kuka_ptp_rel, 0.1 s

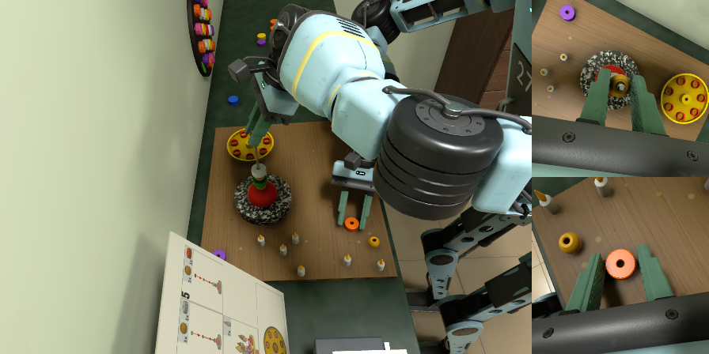R joints 75 30 -94 112 -134 41 15, 384 42 848, 18 66 -73, 96 -26 1, 34. L joints 115 2 -98 76 71 -84 -89, 577 -28 1047, 45 12 -88, 26 -97 0, 21. Torso joints 476. Base. Camera 498 485 1535, 8 -64 -77, -100 -3 -8

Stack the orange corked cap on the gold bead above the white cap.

R: PTP_REL {A1 0.37, A2 0.00, A3 -0.42, A4 0.09, A5 -0.15, A6 -0.20, A7 0.43}
R: GRIP(0.3)
L: PTP_REL {A1 -1.01, A2 -0.22, A3 -1.68, A4 -0.12, A5 -0.69, A6 1.66, A7 0.95}
L: GRIP(0.0)
